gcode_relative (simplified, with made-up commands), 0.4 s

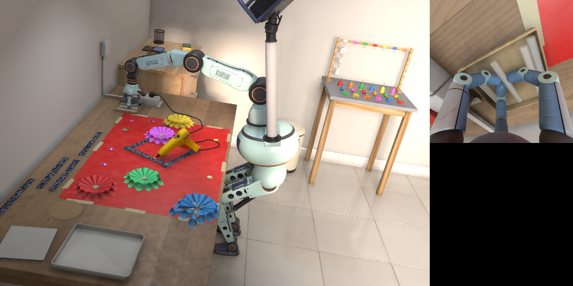R 661 -90 754, 1 -1 -100, 85 53 1, 8, tips 0 -9 133, 17 9 133, -7 4 133. Base. Camera 75 2082 1722, 4 -89 -45, -99 -10 13

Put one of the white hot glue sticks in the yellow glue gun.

G91 G1 X-0.1 Y-0.3 Z8.8 A0.0 B0.0 C0.0 S0.0
M100 (thumb) 0.0 0.2 -2.3
M100 (index) -4.3 -1.9 -2.6
M100 (middle) 2.2 -1.8 -3.2
